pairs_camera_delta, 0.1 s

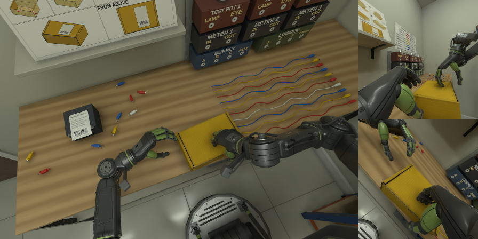R 158 116 665, 9 51 85, -55 -69 47, 59, tips 15 10 124, 20 83 125, 4 84 125, -12 85 122, -28 86 109. L -27 92 656, 87 7 50, -26 91 33, 59, tips -2 0 121, 21 -74 125, 4 -74 125, -13 -75 122, -28 -77 109. Base. Camera 1539, -1 -43 -90

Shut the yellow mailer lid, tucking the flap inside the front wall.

R: position x=+1 y=+6 z=+5 rotation rx=-0.4 ry=+0.4 rz=-0.4 grip=+1 thumb thumb_x=-1 thumb_y=+1 thumb_z=+0 index index_x=+1 index_y=+1 index_z=+1 middle middle_x=+1 middle_y=+0 middle_z=+0 ring ring_x=+0 ring_y=+1 ring_z=+0 | L: position x=-4 y=+1 z=-4 rotation rx=+0.1 ry=+0.0 rz=+0.1 grip=-18 thumb thumb_x=+16 thumb_y=-19 thumb_z=+3 index index_x=+0 index_y=-1 index_z=+0 little little_x=+0 little_y=+0 little_z=+0 | base forward=+0 left=+0 turn_left=+0.0
